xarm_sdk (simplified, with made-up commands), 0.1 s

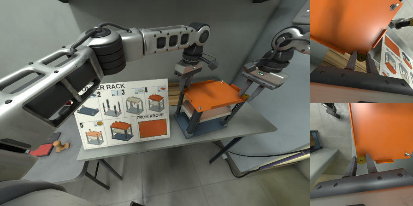R 535 -278 228, 0 0 -100, 79 61 0, 26. L 538 -22 227, 0 0 -100, -73 68 0, 27. Base. Camera 120 19 508, 70 17 -69, 23 -97 0
right.set_servo_cartesian([534.7, -277.5, 227.8, 179.9, -0.1, 127.8])
right.set_gripper_position(204)
left.set_servo_cartesian([537.7, -21.5, 226.9, 180.0, 0.1, -132.9])
left.set_gripper_position(205)
base.move(0.0, 0.0, 0.0)

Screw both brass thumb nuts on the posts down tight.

right.set_servo_cartesian([534.7, -277.4, 228.8, 179.9, -0.1, 101.2])
right.set_gripper_position(175)
left.set_servo_cartesian([537.6, -21.8, 228.0, 180.0, 0.1, -159.4])
left.set_gripper_position(175)
base.move(0.1, 0.0, 0.0)
